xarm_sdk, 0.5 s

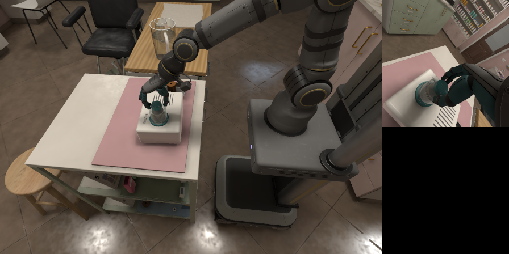R 505 51 168, -1 -1 -100, 98 18 -1, 39, tips 13 13 105, 20 65 106, 6 65 106. Base. Camera 346 464 619, 7 -59 -80, -99 -10 -1
arm.set_servo_cartesian([504.5, 50.6, 167.9, -179.3, 0.5, 100.4])
arm.set_gripper_position(415)
arm.move_thumb(12.6, 13.1, 104.6)
arm.move_index(20.3, 64.8, 105.7)
arm.move_middle(5.6, 65.5, 105.8)
base.move(0.0, 0.0, 0.0)

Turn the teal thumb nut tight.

arm.set_servo_cartesian([506.0, 52.0, 168.8, -179.8, -0.1, 156.5])
arm.set_gripper_position(419)
arm.move_thumb(12.5, 12.7, 104.6)
arm.move_index(20.4, 64.8, 105.6)
arm.move_middle(5.6, 65.6, 105.8)
